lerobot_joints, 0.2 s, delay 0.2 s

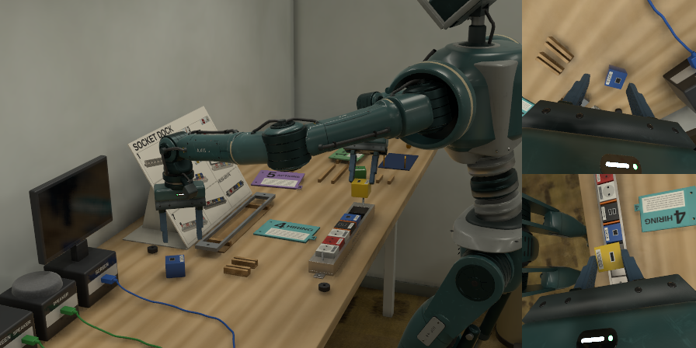R joints 59 42 -76 122 -98 68 -30, 318 -27 128, -14 50 -85, 97 26 -1, 43. L joints 76 57 -84 64 85 -81 -38, 524 465 104, -1 1 -100, 71 70 0, 66. Torso joints 431. Base. Camera -485 1600 757, 54 -78 -32, -83 -56 -2
{"right_j1.pos": 58.7, "right_j2.pos": 41.5, "right_j3.pos": -76.1, "right_j4.pos": 122.5, "right_j5.pos": -97.7, "right_j6.pos": 68.2, "right_j7.pos": -30.1, "right_grip.pos": 39, "left_j1.pos": 75.6, "left_j2.pos": 57.3, "left_j3.pos": -84.5, "left_j4.pos": 64.4, "left_j5.pos": 85.4, "left_j6.pos": -81.2, "left_j7.pos": -38.4, "left_grip.pos": 60, "t1.pos": 431.2, "forward.pos": 0.0, "left.pos": 0.0, "turn_left.pos": 0.0}

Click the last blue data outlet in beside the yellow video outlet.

{"right_j1.pos": 58.6, "right_j2.pos": 41.6, "right_j3.pos": -76.0, "right_j4.pos": 122.5, "right_j5.pos": -97.6, "right_j6.pos": 68.2, "right_j7.pos": -30.1, "right_grip.pos": 30, "left_j1.pos": 75.6, "left_j2.pos": 57.4, "left_j3.pos": -84.5, "left_j4.pos": 64.7, "left_j5.pos": 85.4, "left_j6.pos": -81.1, "left_j7.pos": -38.2, "left_grip.pos": 60, "t1.pos": 431.2, "forward.pos": 5.9, "left.pos": 24.5, "turn_left.pos": -3.1}
